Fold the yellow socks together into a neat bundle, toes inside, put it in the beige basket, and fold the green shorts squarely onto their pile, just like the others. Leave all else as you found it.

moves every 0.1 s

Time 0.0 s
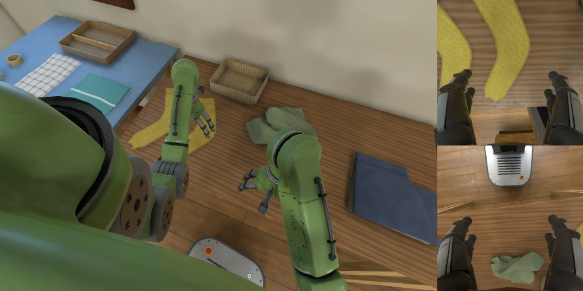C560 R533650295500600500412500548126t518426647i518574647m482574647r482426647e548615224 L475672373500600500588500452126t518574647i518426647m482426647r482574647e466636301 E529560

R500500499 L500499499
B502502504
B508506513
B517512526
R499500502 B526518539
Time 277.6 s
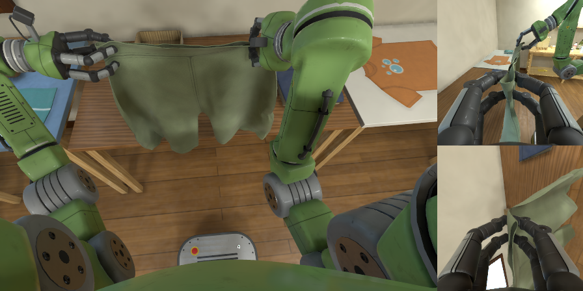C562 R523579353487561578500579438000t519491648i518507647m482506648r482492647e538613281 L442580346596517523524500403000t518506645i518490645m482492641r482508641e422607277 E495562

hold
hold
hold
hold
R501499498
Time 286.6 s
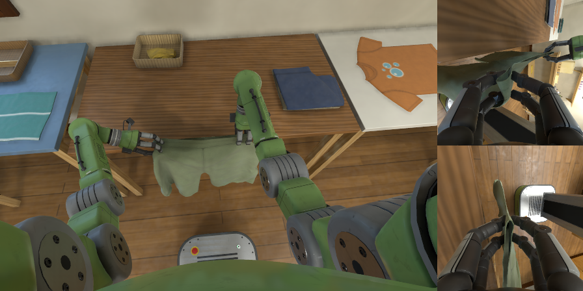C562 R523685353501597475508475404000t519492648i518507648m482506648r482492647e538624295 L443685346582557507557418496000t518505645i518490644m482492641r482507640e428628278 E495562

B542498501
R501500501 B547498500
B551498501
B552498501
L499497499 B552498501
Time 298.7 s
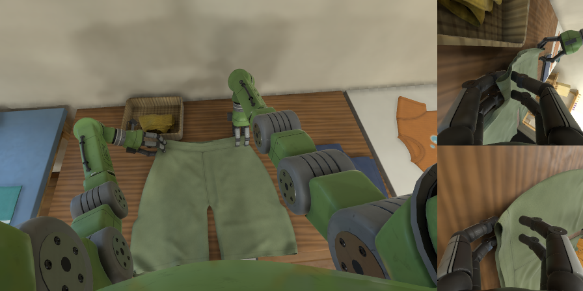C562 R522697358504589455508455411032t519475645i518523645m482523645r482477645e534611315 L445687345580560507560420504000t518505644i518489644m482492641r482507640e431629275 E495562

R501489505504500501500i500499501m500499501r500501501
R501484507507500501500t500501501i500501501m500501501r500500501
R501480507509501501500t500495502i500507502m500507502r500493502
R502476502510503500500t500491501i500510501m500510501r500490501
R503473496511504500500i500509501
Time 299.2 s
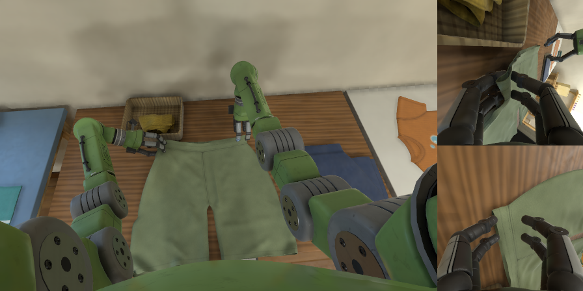C562 R523687361503595470506470405043t519470647i518529646m482529647r482470647e536616307 L445687345580560507560420504000t518505644i518489644m482492641r482507640e430629275 E495562

R504472490512505500500
R505472486512506500500
R507474483511507500500m500501500
R508477481511507500500
R509481480511507500500
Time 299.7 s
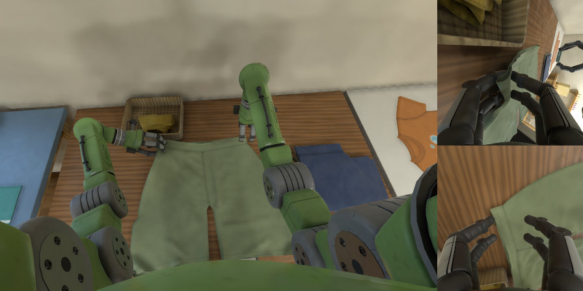C562 R525673355500600493495493400049t519467646i518533647m482533647r482467647e540623287 L445687346580560507560420504000t518505644i518489644m482492641r482507640e430629275 E495562

R509485480510507500500
R508489479506510501500
R508492479503512502500
R509493478501513502500 Li500514493
R510494476500513502500
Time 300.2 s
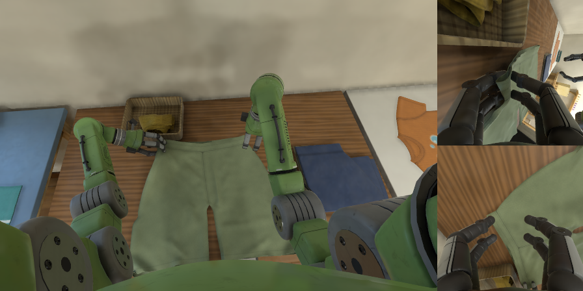C562 R530668344497600503475502403050t519467646i518533647m482533647r482467647e544626270 L445687346580560507560420504000t518505644i518489644m482492641r482507640e430629276 E495562

R510495474501513502500
R510495472501514503500
R510495470501514503500
R511496469500513502500e505501469
R511497467500513502500e504501468
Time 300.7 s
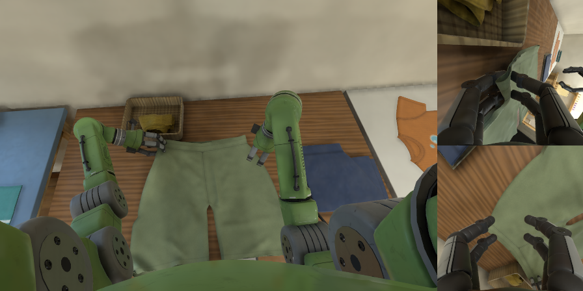C562 R535665329494600506452503412050t519467646i518533647m482533647r482467647e547626254 L445687346580560507560420504000t518504644i518489644m482492641r482507640e430629276 E495562

R511497466501513502500e504499464
R512498465501513502500e503497462
R512499464500513503500e501497462
R511499467500512502500
R509499472501509501500
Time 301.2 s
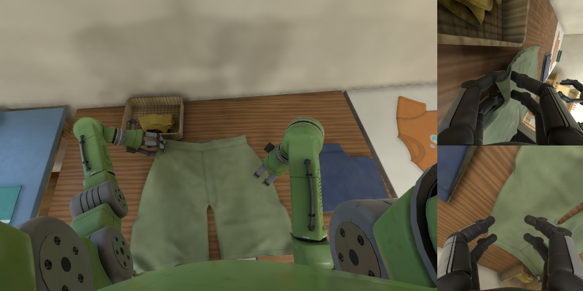C562 R541664312492599510433502426050t519467646i518533647m482533647r482467647e548625233 L445687346580560507560420504000t518504644i518489644m482492641r482507640e430629276 E495562

R507500478500507501500
R505500485500505501500
R503500492e499501494
Re500503500
hold
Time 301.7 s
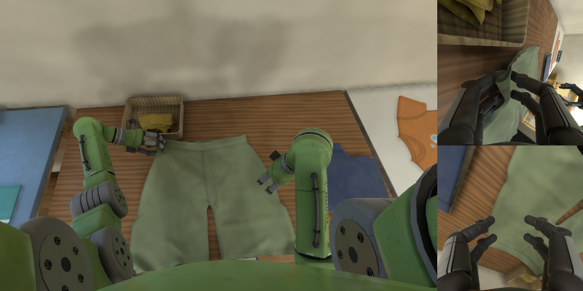C562 R542663306491599511428502430050t519467646i518533647m482533647r482467647e548624226 L445686346580560507560420504000t518504644i518489644m482492641r482507640e430629276 E495562

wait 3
R500501499
R501502499
R501501499
hold
hold
L500499499
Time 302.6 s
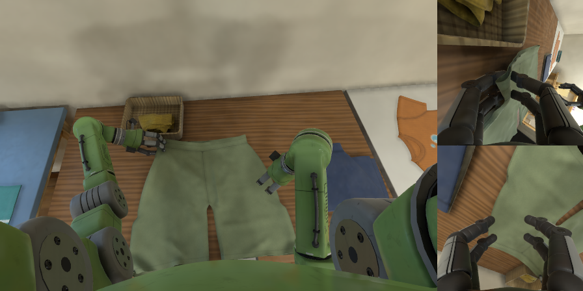C562 R542664306491599511429502430050t519467646i518533647m482533647r482467647e547624226 L445686346580560507560420504000t518504644i518489644m482492641r482507640e430629276 E495562

L499499499 B500500499
L498499499500499500500 B499500498
L498499499 B498501496
L497499499500499500500 B498501495
L495499499500498500500 B498501493
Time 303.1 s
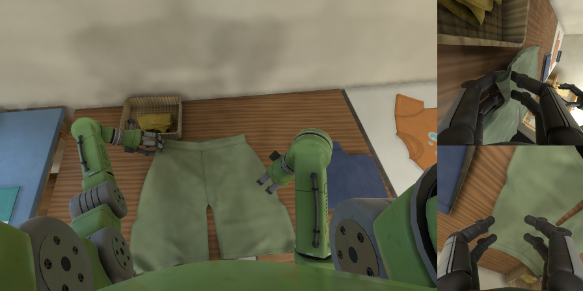C562 R542664306491599511429502430050t519467646i518533647m482533647r482467647e547624226 L444686346580560508560420505000t518504644i518489644m482492641r482507640e430629276 E495562

L494499499 B497502492
L494499499500498500500 B496502490
L493499499500498500500 B495502489
L492499498500497500500 B495502487
L491499498500497501500 B495503486
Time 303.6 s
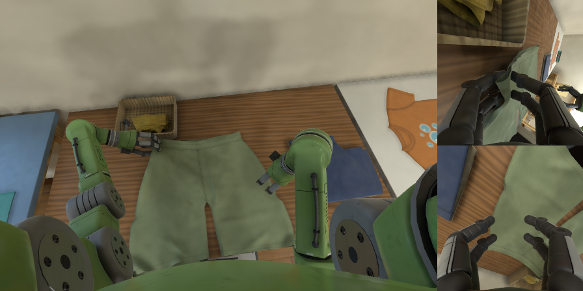C562 R542664306491599511429502430050t519467646i518533647m482533647r482467647e548624226 L440686346579560512559420507000t518504644i518489644m482492641r482507640e428629275 E495562

L490499498500497501500 B494503485
L489499499500497500500 B493503484
L488500498500496500500 B493503483
L488499497501496500500 B493504481
L487499497501496500500 B493504480
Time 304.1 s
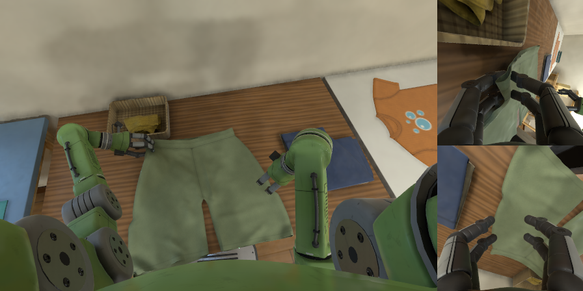C562 R542664306491599511429502430050t519467646i518533647m482533647r482467647e548624226 L433686345578560517559420511000t518504644i518489644m482492641r482507640e427629273 E495562

L486499498500496500500 B492504479
L486500497500496500500 B492504479
L486499496500496500500 B492504478
L485499496500495500500 B492504478
L485499497500495501500 B491505477
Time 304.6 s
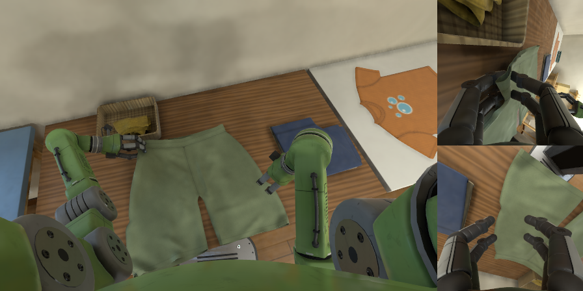C562 R542664306491599511428502430050t519467646i518533647m482533647r482467647e548624226 L425686344577560523558420516000t518504644i518489644m482492641r482507640e424628272 E495562

L485499496500495501500 B490505476
L484499495500495500500 B490505475
L484499494500495500500 B491505475
L484499494500495500500 B491505475
L484500495500495500500 B490504475
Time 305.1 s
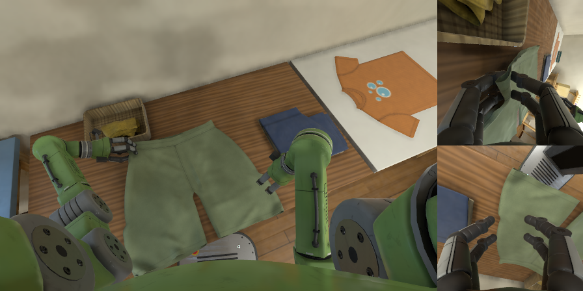C562 R542664306491599511428502430050t519467646i518533647m482533647r482467647e548624226 L417686343574560530556420520000t518504644i518489644m482492641r482507640e422628270 E495562

L484500495500496500500 B490504475
L485499493500495501500 B490505475
L485498493500495501500 B491505475
L485499492500495500500 B491505476
L485499493500495500500 B491505476
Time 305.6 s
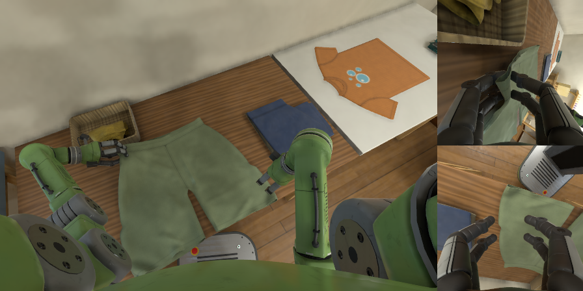C562 R542664306491599511429502430050t519467646i518533647m482533647r482467647e548624227 L408686339571560537554420526000t518504644i518488644m482492641r482507640e419628267 E495562

L486500493500495500500 B490505476
L486499493500496500500 B491504476
L486498493500496500500 B491504477
L487498493500495500500 B491504478
L488499493500495500500 B492504479
